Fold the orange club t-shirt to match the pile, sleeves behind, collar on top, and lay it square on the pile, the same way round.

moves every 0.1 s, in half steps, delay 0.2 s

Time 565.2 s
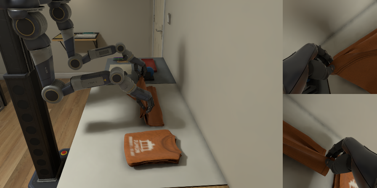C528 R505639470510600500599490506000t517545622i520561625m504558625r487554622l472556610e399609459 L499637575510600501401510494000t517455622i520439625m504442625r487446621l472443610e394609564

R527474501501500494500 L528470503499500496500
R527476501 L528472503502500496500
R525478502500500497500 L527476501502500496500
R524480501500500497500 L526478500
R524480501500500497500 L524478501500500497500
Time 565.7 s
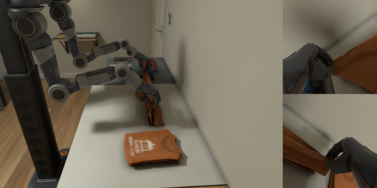C528 R513632471513599501599487506000t517545622i520561625m504558625r487554622l472556610e406607460 L508629576514599501401514494000t517455622i520439625m504441625r487446621l472443610e402607564

R523482499500500497500 L523480502
R521484501 L523482502500500497500
R521484501500500497500 L521484501
R520486502 L521486501
R520488502 L520486502
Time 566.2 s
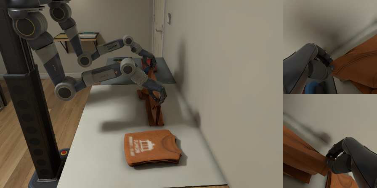C528 R520627471515599501599485506000t517545622i520561625m504558625r487554622l472556610e413606461 L515624576516599501401516494000t517455621i520439625m504441625r487446621l472443610e409605565

R520490502 L520486502500500497500
R517490502 L517490502
R508494501 L510494500t502479489
hold
L497498500
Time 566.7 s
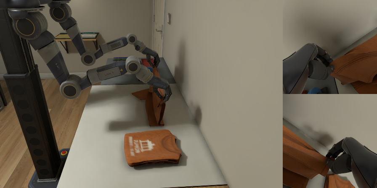C528 R526625472516599501599484506000t517545622i520561625m504558625r487554622l472556610e419603461 L521621576517599501402517494000t517455621i520439625m504441625r487446621l472443610e415602565

hold
hold
Rm500493497
hold
Ri500482493
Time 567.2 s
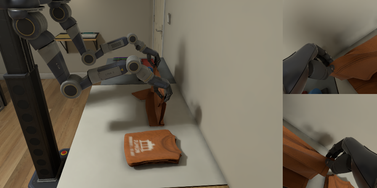C528 R526625472516599501599484506000t517545622i520561625m504558625r487554622l472556610e419603461 L521621576517598501402517494000t517455621i520439625m504441625r487446621l472443610e415602565

Rt502522489
Rm501493497
Rl500499500
Rr500499500
hold
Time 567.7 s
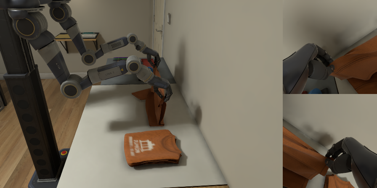C528 R526625472516599501599484506000t518546622i522560626m504557624r487554622l472556610e419603461 L522621576517599501402517494000t517455621i520439625m504441625r487446621l472443610e415602565

Rm500493497
R499498498
hold
R494502499500500497500 L493500501
R486506499499500493500 L484504500499500496500
R480510498501500492500 L479508499499500493500
R479510499501500492500 L476510499501500492500
R480512498500500490500 L476512499501500492500
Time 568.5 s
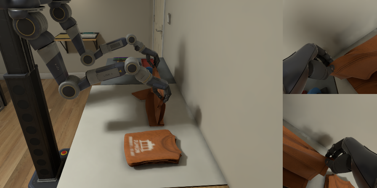C528 R525626471519598501598481506000t518546622i522560626m503556624r487553622l472555610e417604461 L520622576519598501402519494000t517455621i520439625m504441625r487446621l472443610e413603565

R480514498500500490500 L477514498499500493500
R477516498501500492500 L476514499499500493500
R477518498501500492500 L476516499501500492500
R476518499501500492500 L475520498501500489500
R475518498501500492500 L475522498500500490500
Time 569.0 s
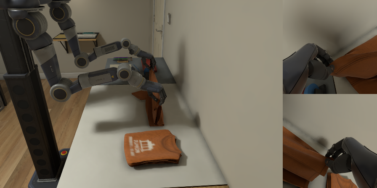C528 R520630471527596501596473506000t518546622i522561626m503556624r487553622l472555610e407607460 L514626576526596501404526494000t517455621i520439626m504441625r487446621l472443610e403606564

R475522498500500490500 L475524498501500492500
R475524498500500490500 L476526499501500492500
R476524499502500490500 L475526498500500490500
R476522499502500490500 L476526499500500490500
R475524498501500492500 L475526498501500492500
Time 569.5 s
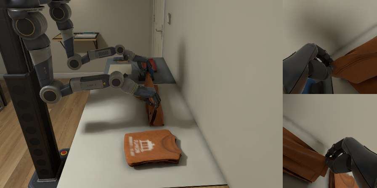C528 R514636471536593502593464506000t518546622i522561626m503556624r487553622l472555610e396609459 L508632576535594502406535494000t517454621i520439626m504441625r487446621l472443610e392609563

R473526499500500490500 L473528499502500490500
R473528499500500490500 L473528499501500489500
R472530497501500489500 L475530498500500490500
R472530497501500489500 L475530498500500490500
R472530497501500492500 L475530498500500490500
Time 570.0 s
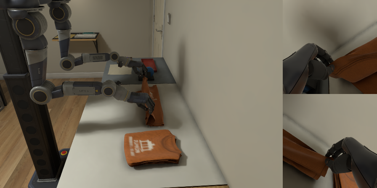C528 R508643470544590502590456506000t518546622i522561626m503556624r487553622l472555610e385609458 L502640575543590502410543495000t517454621i520439626m504441625r487446621l472443610e380609562

R473526499501500494500 L474528500501500492500
R476522499501500494500 L476526499501500494500
R476520499 L476522499
R476518499 L476518499
R477512498 L477516498
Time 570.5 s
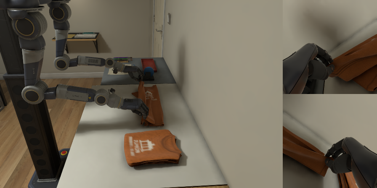C528 R501650470550586503586450505000t518546622i522561626m503556624r487553622l472555610e377608457 L496648575549587503413550495000t517454621i520438626m504441625r487446621l472443610e372609562

R477510498 L479516497
R477510498 L477514498
R479510499 L476514499
R479510499 L477512498
R479510499 L479514499
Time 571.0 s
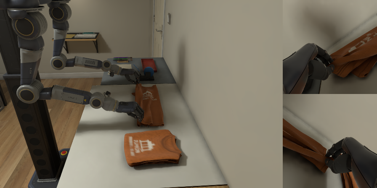C528 R495654470550586503586450505000t518546622i522561626m503556624r487553622l472555610e372607457 L490652575550587503413550495000t517454621i520438626m504441625r487446621l472443610e367608562

R477510498 L480512498
R479508497 L479512497
R480510498500500503500 L479512499
R479510499 L479512499500500503500
R479510499500500503500 L480512501501500504500
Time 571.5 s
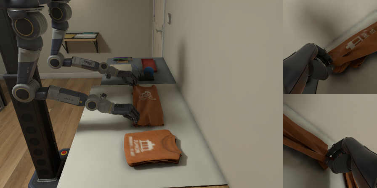C528 R490657469550587503586450505000t518546622i522561626m503556624r487553622l472555610e368606457 L484656574550587503413550495000t517454621i520438626m504441625r487446621l472443610e362607564

R480510498500500503500 L482510500500500503500
R480508498498500504500 L480512498500500503500
R479508499499500506500 L480510498499500506500
R483506498 L486506499
R490504498 L492502499
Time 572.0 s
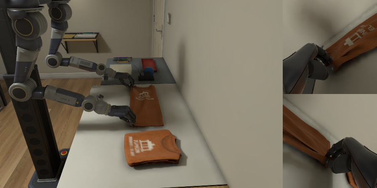C528 R485659469547588502588453506000t518546622i522561626m503556624r487553622l472555610e364605457 L479659574546588502412547495000t517454621i520438626m504441625r487446621l472443610e359605565

hold
hold
hold
R497498500500500503500t500519491i498483494m501495498r500501500 L498498501500500503500t501482491i500517494m500506497
R496498501t499507497i498490497m501499500r500504500l500504500 Lt500495498i500510497m500502499r500496500l500497500
R496496501501500504500t497489502i498500499m500506501r500508500l500506500 L496498501501500504500t498511502i500501499m500497500r500491500l500492500
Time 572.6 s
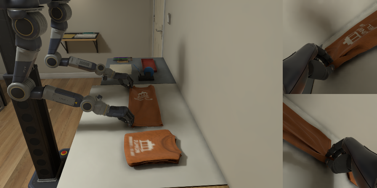C528 R483660469546589503589454506000t518546622i522561626m503556624r487553622l472555610e363604457 L478660574545589502411545495000t517454621i520438626m504441625r487446621l472443610e358605564

R493496501499500506500t497487503m500505501l500506500 L494498499501500504500t498514503i500499500l500494500
R493496501499500506500t497479502i500508499m500512500r500511500l500511500 L496496501501498504500t498520503i500491500m500491501r500491500l501492500
R493496501499500506500t499490501i500504500m500504500r500504500l501505500 L494496499499500506500t499510501i500495500m500496500r500497500l501496500
R493496501499500506500t500489500i500509501m500509500r500509500l501509500 L494496499499500506500t500510500i500492500m500492500r500492500l501491500
R493496501499500506500t500497500i500503501m500503500r500504500l500504500 L494496499499500506500t500502500i500498500m500498500r500497500l500496500
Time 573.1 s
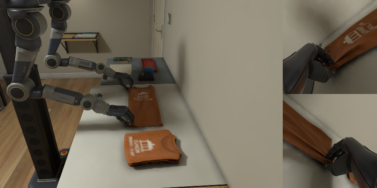C528 R482660469542591502591458506015t515532624i521562625m504563625r487563622l472564610e362604456 L477660574542591503409542494017t515469624i521437625m504437625r487436621l472435610e358605560

R492496499501500507500t500492500i500509500m500508500r500509500l500510500 L492496499499500506500t500507500i500492500m500492500r500491500l500491500
R490496498501500507500t500498500i500503500m500502500r500503500l500503500 L489496499499500508500t500503500i500497500m500497500r500496500l500496500
R490496500499500508500t500492500i500508500m500508500r500508500l500509499 L489496499499500508500t500508500i500492500m500492500r500492500l500491499
R490496500499500508500t500497500i500502500m500503500r500503500l500503499 L490496500499500508500t500503500i500497500m500497500r500498500l500497499
R492494499499500508500t500493500i500506500m500507500r500507500l500507500 L492494499499500508500t500506500i500494500m500494500r500494500l500494500
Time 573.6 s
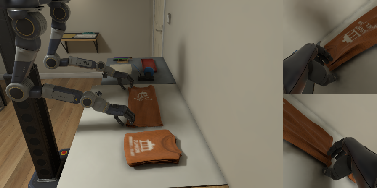C528 R480659469536593502593464506037t515521625i521573625m504573625r487573622l472575610e362604455 L475659574536593502407536494037t515479624i521427625m504427625r487426621l473424610e358605557

R492492499499500508500m500504500r500504500l500504500 L493492501499500508500m500496500
R493488498500500510500 L494488499500500510500
R494484499500500510500 L494484499499500511500
R496478501499500511500 L494478499499500511500
R496470501499500511500 L494470499499500511500
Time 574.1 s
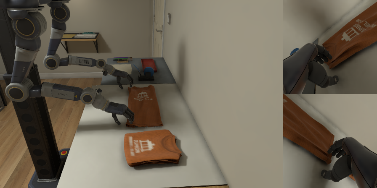C528 R477658469528596502596472506051t515514625i521580626m504580625r487580622l472583609e362604455 L473658574528596502404528494051t515486624i521420625m504420625r487419621l473417609e359605556

R496466501499500511500 L496468501500500510500
R497468500499500508500t500498500i500502500m500502500r500502500l500501500 L496468501500500510500t500502500i500498500m500498500r500498500l500499500
R499468498499500508500 L497466500499500508500
R499466498499500508500t500497500i500503500m500503500r500503500l500503500 L499464498498500507500t500503500i500497500m500497500r500497500l500497500
R500462500501500507500 L499464498498500507500
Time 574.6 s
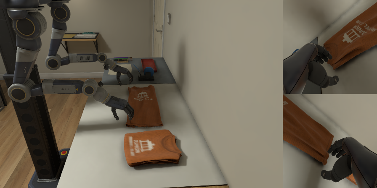C528 R476650469518598501598482506053t514513625i521580626m504581625r487581622l472583609e364605455 L472650574518598502402518494052t515487624i521420625m504419625r487419621l473417610e361606556

R500462500499500506500t501497500i500504500m500503500r500503500l500503500 L499462498501500507500t500504500i500497500m500497500r500497500l500497500
R500460500499500506500i500503500 L498460501501500507500
R498458501499500506500t500497500i500503500m500503500r500503500l501500500 L498458501499500506500t500503500i500497500m500497500r500497500l500498500
R500456500499500506500t500498500l501500500 L497456500499500506500
R500454500499500506500 L499454498r500499500
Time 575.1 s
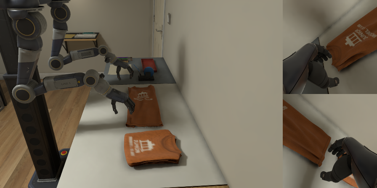C528 R476640469511599501599488506061t515509625i521585626m504585625r487585622l472588609e369606456 L471640574511599501401511493061t515491624i521416625m504415625r487415621l472412609e366607557

R499454498 L500454500500500503500
R497456500500500503500l500501500 L500456500498502504500
R497472500 L497472500
Rl500501500
L497498500
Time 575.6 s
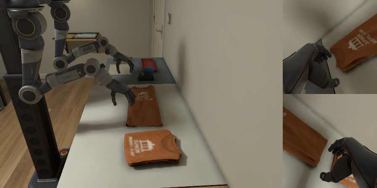C528 R476628469507600500600493506064t515507625i521587626m504587625r487587622l473588609e375608457 L471628573507600500400507494064t514493624i521414625m504413625r487413621l472411609e372609560

hold
R500498500
B500496505
B500490515
R497500497 L499498498 B500483527
B500476537
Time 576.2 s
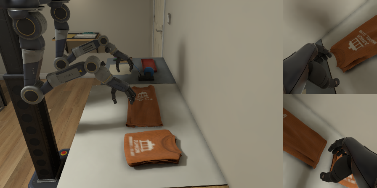C528 R477627469507600500600493507065t515507625i521587626m504587625r487587622l473589609e377608456 L470627574507600500400507493064t514493624i521414625m504413625r487413621l472411609e372609559

B501470546
B501465555
B502460563
B502456569
B502453573
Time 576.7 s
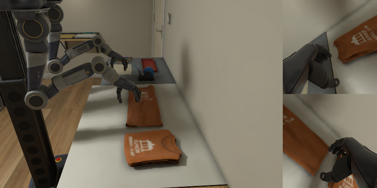C528 R484627473507600502597493524065t515507625i521587626m504587625r487587622l473589609e386608445 L460627575507600501403507476064t514493624i521414625m504413625r487413621l472411609e366609546

B502451576
B503450578
B503450579
B503451577
B503453574
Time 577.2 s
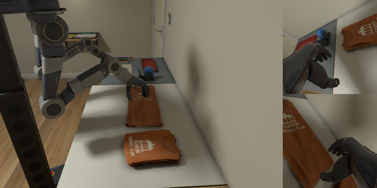C528 R495627482506600504586493550065t515507625i521587626m504587625r487587622l473589609e408608427 L443627573506600503414507450064t514493624i521414625m504413625r487413621l472411609e361609519

B502456569
B501459563
B501464556
B501470547
B501476537
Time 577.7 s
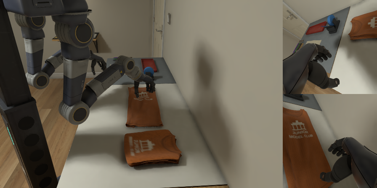C528 R502627492505600505570493571065t515507625i521587626m504587625r487587622l473589609e433608417 L428627567505600504430507429064t514493624i521414625m504413625r487413621l472411609e363609493

B500482527
B500489517
hold
hold
hold
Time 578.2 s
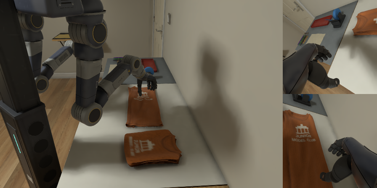C528 R505627497504600506562493578065t515507625i521587626m504587625r487587622l473589609e446608415 L423627563504600505438507422064t514493624i521414625m504413625r487413621l472411609e367609481

hold
hold
R503500500500498500500m500499500r500499500l500499500 L505498493t501499500i500501500m500501500r500501500l500499500
R515500511501486502500t500503500i500499500 L528500477499494498500l500501500
R529500526501474504500t500508500i500496500m500498500 L554500458497488497500
